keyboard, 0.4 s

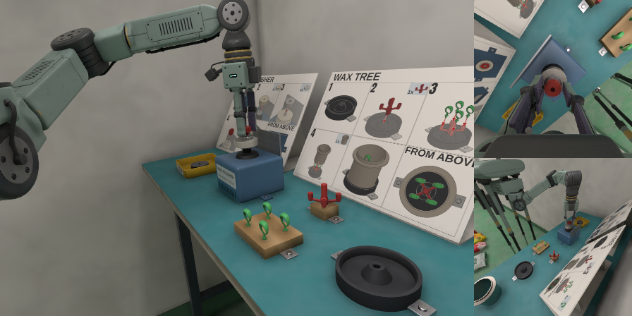R 5 138 717, 0 100 0, -36 0 -93, 36. Camera 305, -3 29 96, 100 10 0

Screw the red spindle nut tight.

> x36
